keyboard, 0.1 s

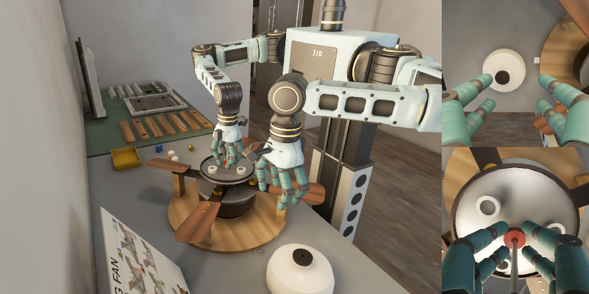R 17 454 787, 0 100 0, 75 0 -66, 15, tips 18 -16 131, 19 15 131, -19 16 131, -19 -15 131. L 123 371 507, 0 100 0, -42 0 91, 55, tips 19 36 131, 19 -35 131, -19 -35 131, -19 36 130. Base. Camera 631, 0 46 89, 100 1 0

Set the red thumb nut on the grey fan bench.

L> x1
